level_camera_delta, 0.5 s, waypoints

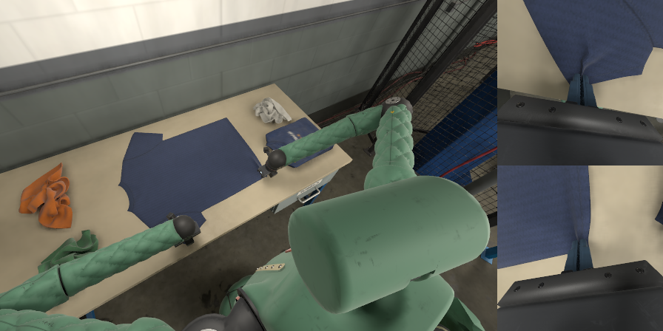R 173 1012 646, -14 97 22, 83 0 55, 2. L -176 1012 297, -7 99 12, 83 -1 55, 3. Base. Camera 1828, 7 82 57, 100 -9 0

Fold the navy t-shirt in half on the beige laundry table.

R499488502493500495498 L496469505494500497497
